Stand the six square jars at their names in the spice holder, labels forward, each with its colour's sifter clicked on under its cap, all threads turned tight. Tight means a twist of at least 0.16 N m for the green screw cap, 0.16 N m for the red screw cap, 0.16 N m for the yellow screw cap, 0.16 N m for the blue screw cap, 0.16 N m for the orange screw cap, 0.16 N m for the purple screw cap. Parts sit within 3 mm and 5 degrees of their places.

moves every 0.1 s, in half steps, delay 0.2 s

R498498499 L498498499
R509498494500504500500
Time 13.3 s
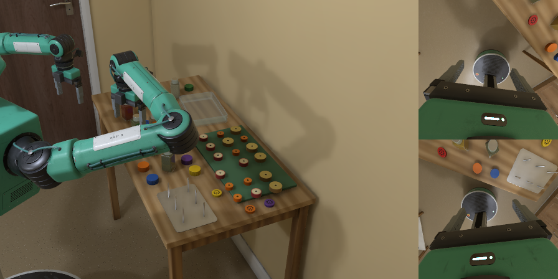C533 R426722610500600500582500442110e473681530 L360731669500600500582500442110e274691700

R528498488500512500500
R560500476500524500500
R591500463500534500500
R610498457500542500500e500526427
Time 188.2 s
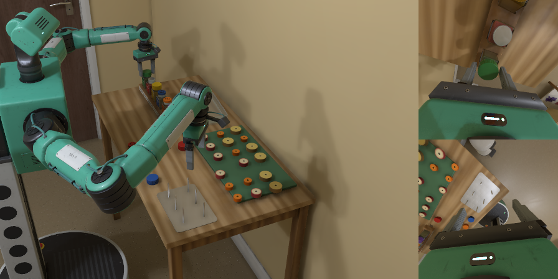C533 R486721558500600501474501403110e435693483 L418765793499600500431499428054e327717777

L497498498500392500500
L496498499500394500500
L498498499501394498500
L498498499500392500500
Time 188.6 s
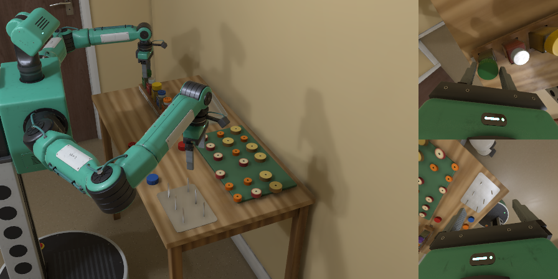C533 R486721558500600501474501403110e435693483 L418765793499600499506500400054e326717777

L498498499500392500500e504498501
L498498499500392500500
L498498499500392500500
L498498499500392500500
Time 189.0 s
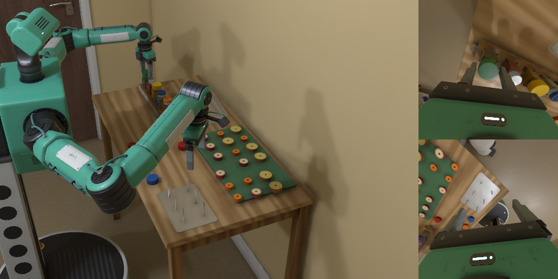C533 R486721558500600501474501403110e435693483 L418765793500600499584500445054e326717777

L497498498502394501500
L497498498502400501478
L498498499500434500500
L498498499500482500500
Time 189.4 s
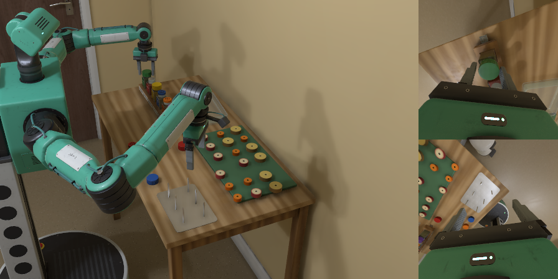C533 R486721558500600501474501403110e435693483 L417765793499600500599501512052e327718777

L498498499500540500500e504496501
L498498499498586499500
L498498499498606499500
L499498497500610500500
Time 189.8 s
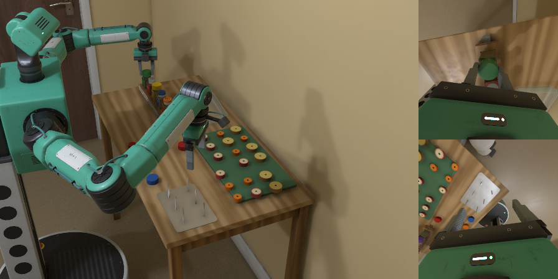C533 R486721558500600501474501403110e435692483 L418765794499600500599501490044e326717777

L499498497500610500500
L498498496498608499500
L498498496497608501500e504496501
L498498496497610501500
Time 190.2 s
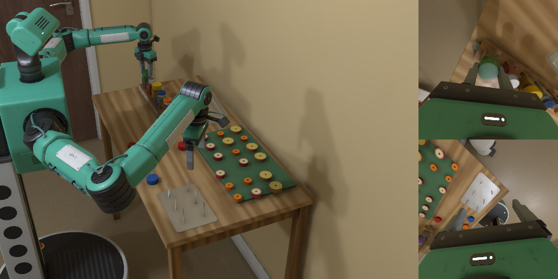C533 R486721558500600501474501403110e435693483 L417765794500600501559501419044e326718777

L499498497497610501500
L498496496497608501500
L498496496497608501500
L498496496497610501500
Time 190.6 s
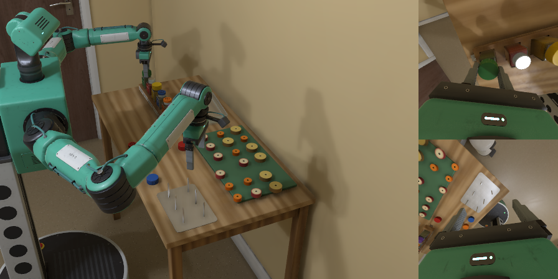C533 R486721558500600501474501403110e435693483 L418765794500600501480501402044e326717777

L496496495497610501500e504496501
L496496495499608502500
L496496495498608503500
L495496497498610503500
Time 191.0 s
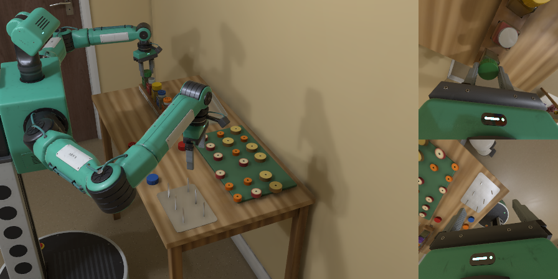C533 R486721558500600501474501403110e435692483 L418765794501600501414501449044e326717777

L495496497498610503500
L495496497499608502500
L494496498501608503500
L494496498501602503500e504496501
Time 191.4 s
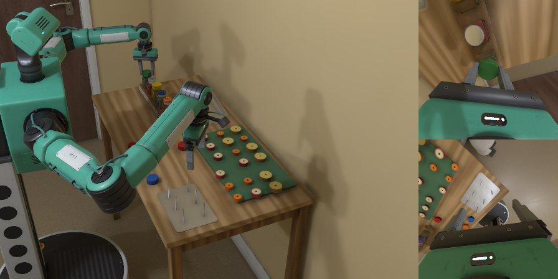C533 R486721558500600501474501403110e435692483 L418765793501600500404501529044e326717777

L496496499501566503500
L498496499
L497496498500508500500
hold
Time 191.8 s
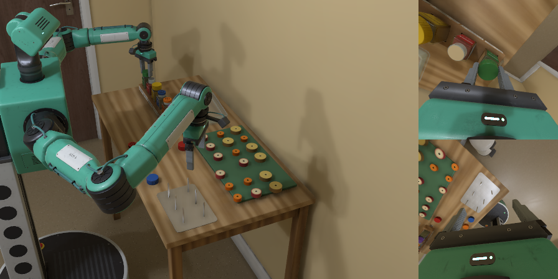C533 R486721558500600501474501403110e435693483 L418765793500600500428500569044e326717777

L497496498500506500515
hold
hold
hold
hold
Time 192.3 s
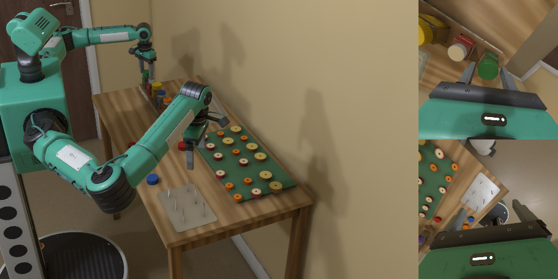C533 R486721558500600501474501403110e435693483 L417765793500600500429500570058e326716777

hold
hold
L498476499
L498454492500498500504
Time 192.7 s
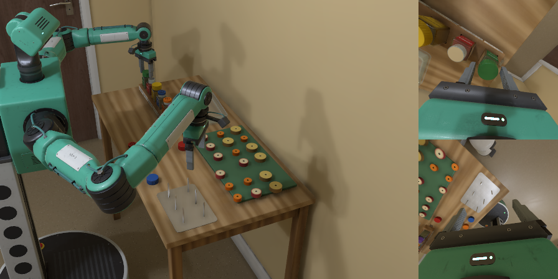C533 R486721558500600501474501403110e435693483 L418765793500600500430500571058e326716777

L501450457500488500500
L505456416500474500500
L507474388500466500500
L508490376499462502500
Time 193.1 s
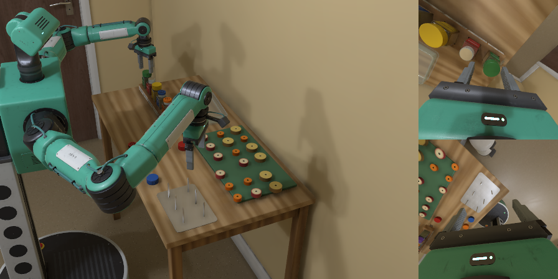C533 R486721558500600501474501403110e435693483 L418756784500600500423500564062e327715777

L508498372499460502500e529506500
L508500369500460500500e539502500
L508498369498460499500
L508498369497460501500
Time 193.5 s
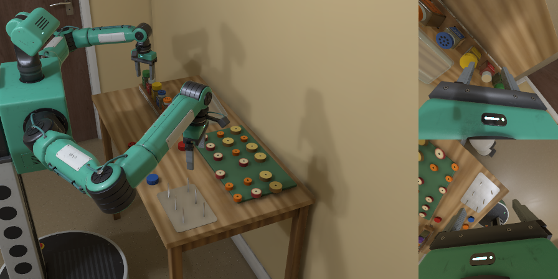C533 R486721558500600501474501403110e435693483 L421755756500600501408499538062e332716777

L507498371499460502500
L507500371499460502500
L508500372498460499500
L508502372498460499500
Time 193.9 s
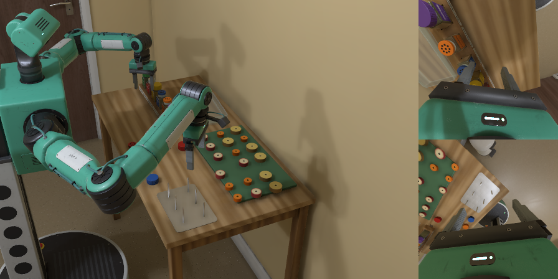C533 R486721558500600501474501403110e435693483 L423755728499600501400499508062e347719776

L507502371497460501500
L507504371499458502500e609498461
L508506372499458502500e608486456
L507508374498460499500e609492444
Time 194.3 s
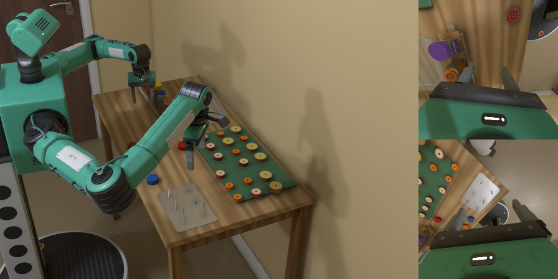C533 R486721558500600501474501403110e435693483 L426756699499600500403499477062e369722769

L507512374498460499500
L506512375500460500500e606496427
L506516375499460502500e602484415
L508524376498460499500e593496411
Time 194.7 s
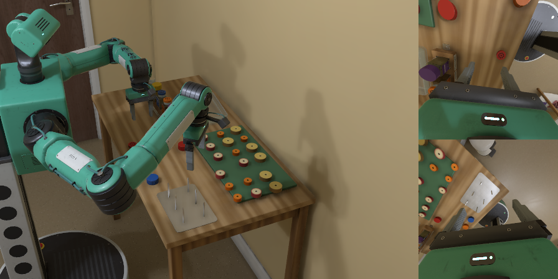C533 R486721558500600501474501403110e435693483 L428758671500600500414500449062e394720755

L508532379498460499500e584516403
L506542385497462501500
L505554404498470499500
L503560429498476499500
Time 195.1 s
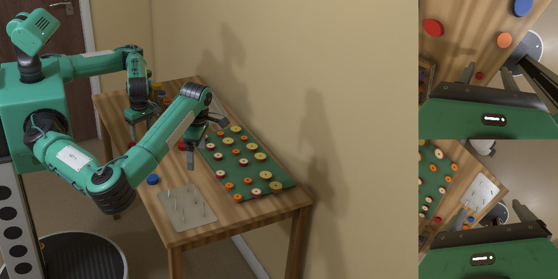C533 R486722558500600501474501403110e435693483 L431766644499600500433500426062e413722734

L501552460498486499500
L500536486498494499500
L498518499
hold
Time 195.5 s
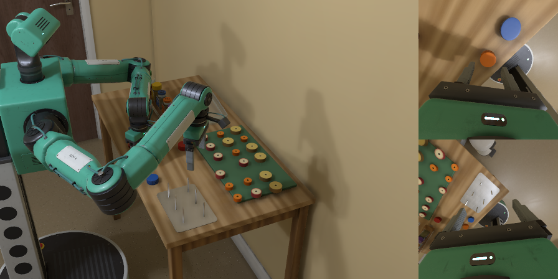C533 R486722558500600501474501403110e435692483 L432777633500600500442500419062e418729724

hold
hold
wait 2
L498500503
hold
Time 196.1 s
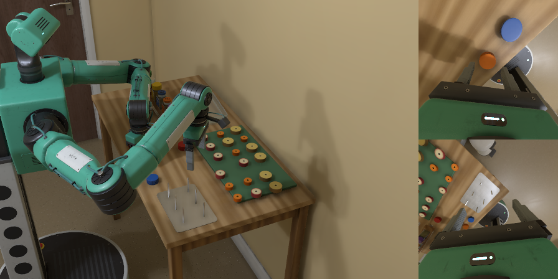C533 R486722558500600501474501403110e435693483 L432778633500600500442500418062e417730725

hold
hold
L501514503500502500500
L502532504500504500500
L501542503
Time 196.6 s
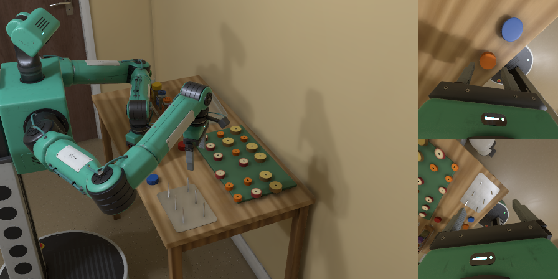C533 R486722558500600501474501403110e435693483 L432778634500600500442500419062e417731725

L500542500
L499528502
L497512501
hold
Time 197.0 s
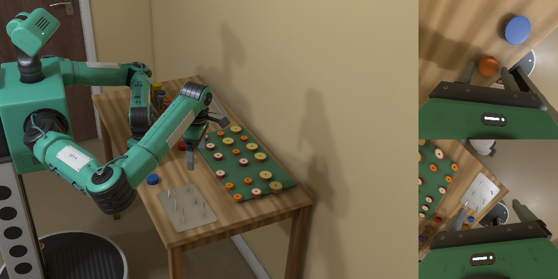C533 R486722558500600501474501403110e435693483 L432787634499600500441500420062e416735725

hold
L499498502500500500469
hold
hold
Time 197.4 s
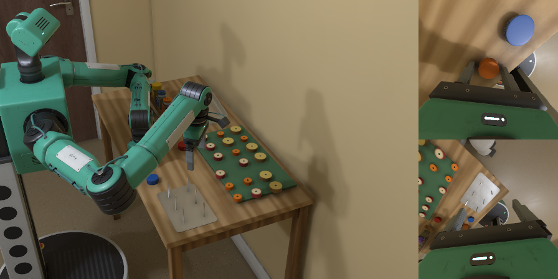C533 R486722558500600501474501403110e435693483 L432788634499600500441500420061e416736725

L497498501
hold
hold
L498476503500498500500
L499448509500494500500
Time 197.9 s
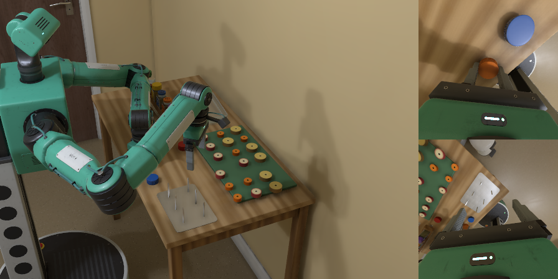C533 R486722558500600501474501403110e435693483 L432788634499600500441500419043e416736725

L503418527500478500500e500452522
L508396549500458500500
L509396574500436500500
L512412596502418501500
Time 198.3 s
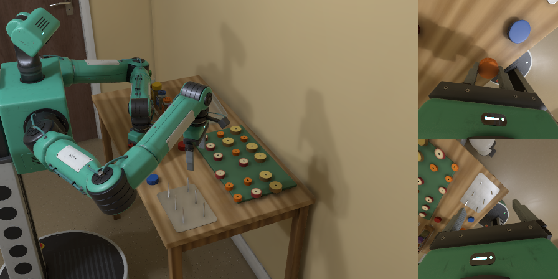C533 R486722558500600501474501403110e435692483 L433771640500600500456500410043e415726730

L515432608502408501500
L518448612502402501500
L518460615502400501500
L518468615500400500500e428478569
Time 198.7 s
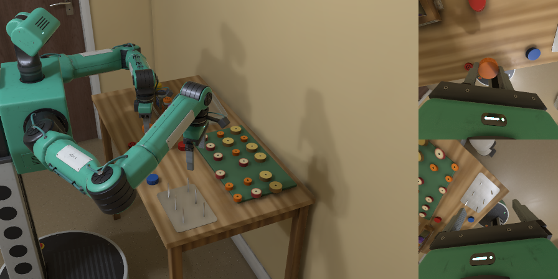C533 R486722558500600501474501403110e435692483 L437755662500600500523500403043e403719747

L516476613500400500500e429480560
L516482613502402501500e433488551
Re503496502 L516486613502402501500e435492545
L518488615501400498500e433490541
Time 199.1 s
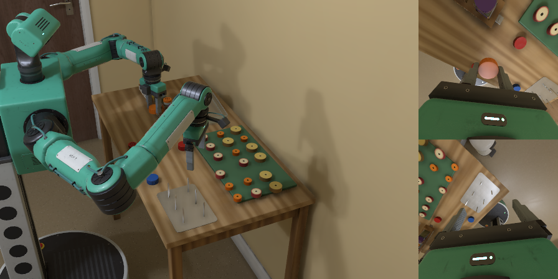C533 R486722558500600501474501403110e435693483 L441750687499600499584500446043e387715761

L516492613501400498500
L516496611502402501500
L516496603502408501500
L514498592503420499500
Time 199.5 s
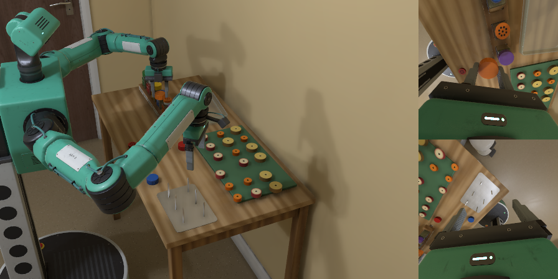C533 R486721558500600501474501403110e435693483 L445748716499600499596501528043e373713769

L509500567501442498500
L504500539501464498500
L500498517500484500500
hold
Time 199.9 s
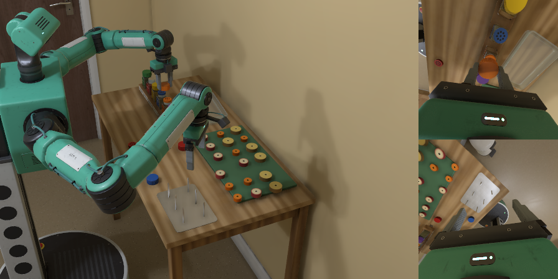C533 R486721558500600501474501403110e435692483 L447748729500600499578500563043e367714771

hold
hold
hold
L499498497
hold
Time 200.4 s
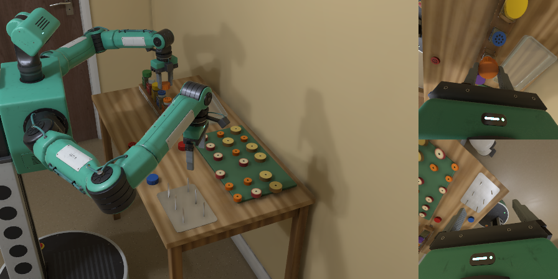C533 R486721558500600501474501403110e435692483 L447748729500600499578501563043e366714771

hold
hold
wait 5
L503516492
L506534487
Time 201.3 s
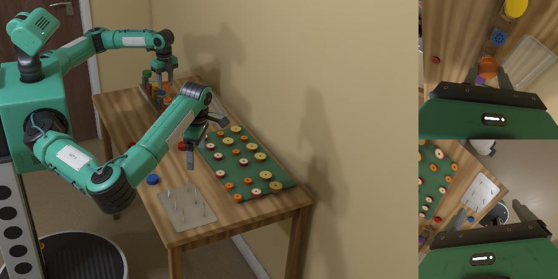C533 R486721558500600501474501403110e435692483 L447748728500600499578501563043e367714771

L505544489e508514496
L503546492e504512498
L499542497
L498534499
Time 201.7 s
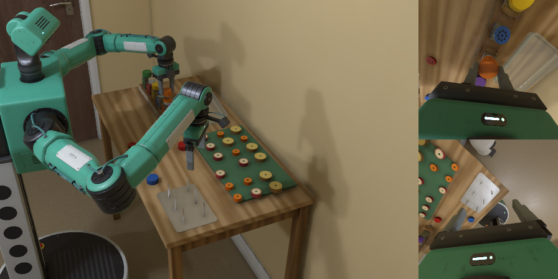C533 R486722558500600501474501403110e435692483 L449759726499600499578501563043e368716770

L497526501
L496522499
L497516501
L496510499500508500500
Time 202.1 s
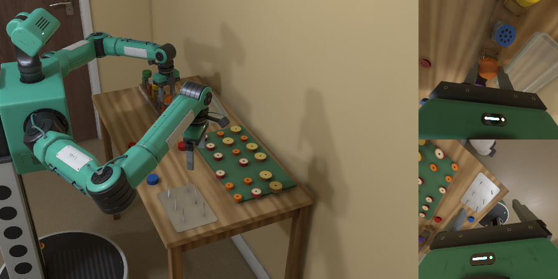C533 R486721558500600501474501403110e435693483 L449764726500600500578500563044e367719770

L496512499500546500500
L497512501499588502500
L497512501499606502500e500502500
L497512501498610499500e500496500
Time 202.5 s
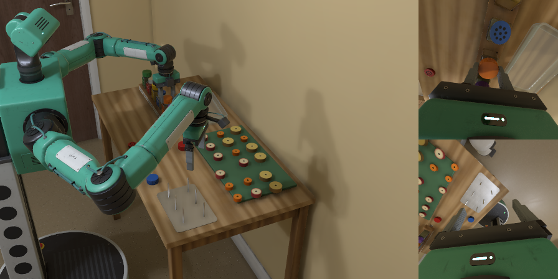C533 R486722558500600501474501403110e435693483 L449764726500600500594500533043e368719770

L496510502497610501500
L496510502497610501500
L496510502497610501500
L497510501500610500500e500502500
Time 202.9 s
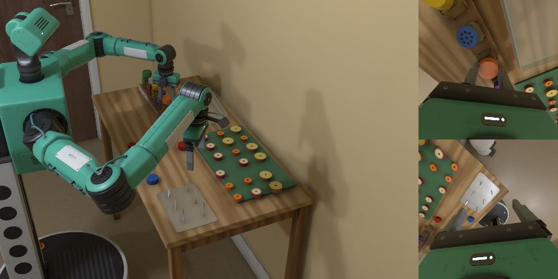C533 R486722558500600501474501403110e435693483 L449764726500600500588500452043e367718770

L497510501500610500500e503494499
L497510501497610501500
L497510501497610501500
L497510501499610502500
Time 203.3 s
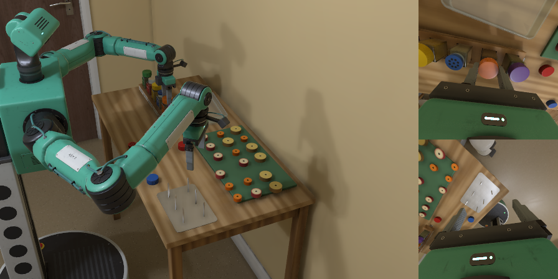C533 R486721558500600501474501403110e435693483 L448764726500600500514500401043e367717771

L497510501499610502500
L498508499497612501500e500500500
L498508499497612501500e503494499
L497508498499610502500
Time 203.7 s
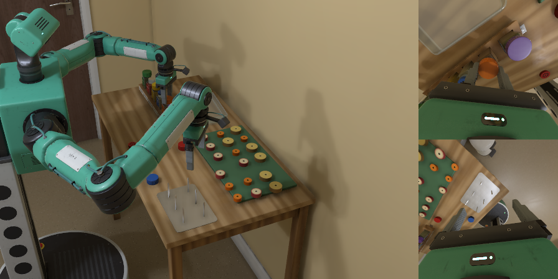C533 R486721558500600501474501403110e435692483 L449764726500600500444500417043e367717771

L497508498500610500500
L497508498497610501500
L497508498497610501500
L497508498500612500500e504500498
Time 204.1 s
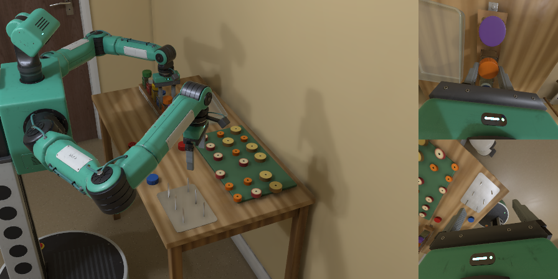C533 R486721558500600501474501403110e435693483 L449764726500600500401500485043e367717771

L497508498499612502500e503494499
L496508499499610502500
L494508498500610500500
L494506498500610500500
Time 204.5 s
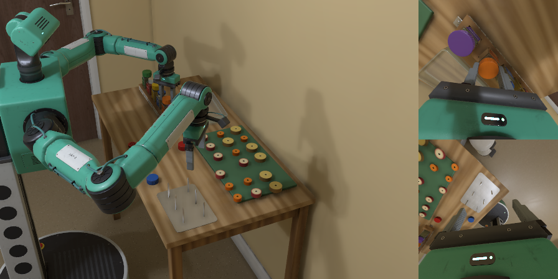C533 R486722558500600501474501403110e435693483 L449764726500600500430500572043e368716771

L496506499499610502500
L496506499499608502500e503496499
L494506501499596502500
L494506501499578502500
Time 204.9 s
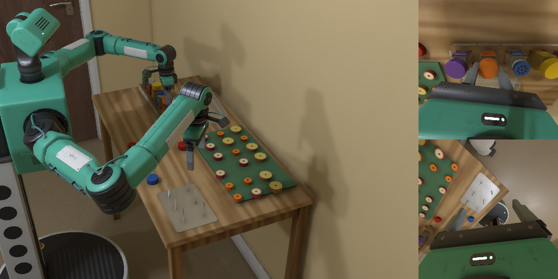C533 R486721558500600501474501403110e435693483 L449765726500600500495500600043e368716771

L494506501499544502500
hold
L494506501499504502500
hold
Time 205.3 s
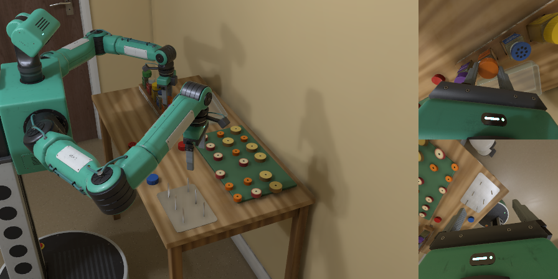C533 R486721558500600501474501403110e435693483 L449765726500600500530500595043e367716771

hold
L494506501499498502510
L494506501499488502500
L497502501500450500500
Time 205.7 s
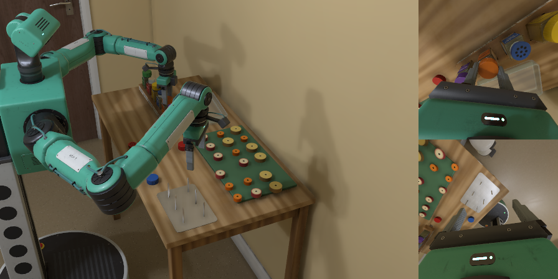C533 R486721558500600501474501403110e435693483 L449765726500600500531500595053e367716771

L497498501500412500500
L498498499500396500500e504500498
L498498499500392500500
L497498501500390500500
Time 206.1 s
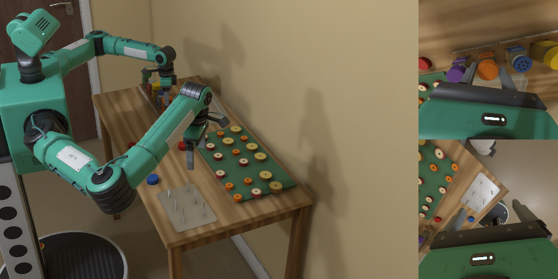C533 R486721558500600501474501403110e435693483 L449765726500600500465500594053e367717771

L497500501501390503500e503500499
L498498499501390503500
L498498499500392500500
L497498501500392500500
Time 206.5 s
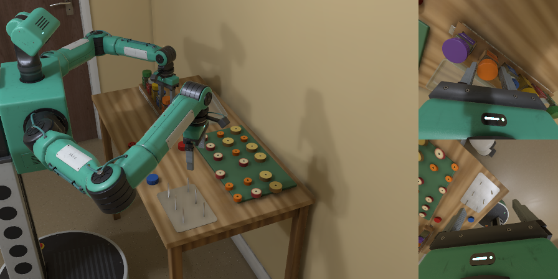C533 R486721558500600501474501403110e435693483 L449765726499600499407499536053e367717771

L497498501502390501500e503498499
L498498499502390501500
L498498499500392500500
L497500501500392500500
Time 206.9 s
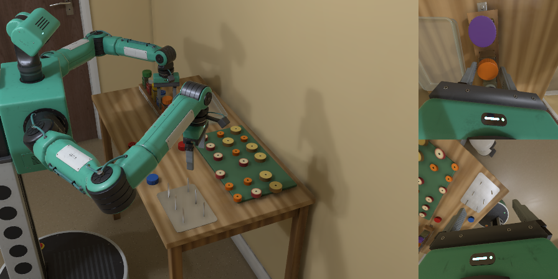C533 R486721558500600501474501403110e435693483 L449765726499600500406499465053e367717771

L499498502500390500500e504502498
L497498501500390500500
L497500501499392502500
L497500501499392502500e504504498
